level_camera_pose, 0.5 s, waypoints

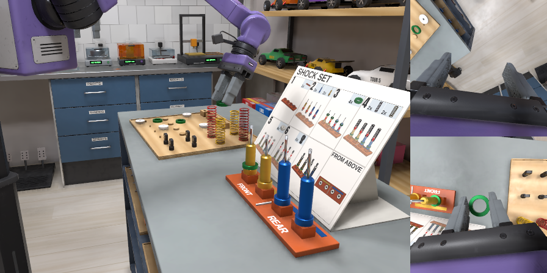R 46 210 970, -42 87 -28, -57 -1 82, 37. L -464 67 1484, 0 100 0, -88 0 48, 94. Base. Camera 1220, 0 31 95, 100 0 0
R512553493458587472443499582037 L384517621500600500412500548094 B500500500

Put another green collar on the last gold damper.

R530545444458586472445500584000
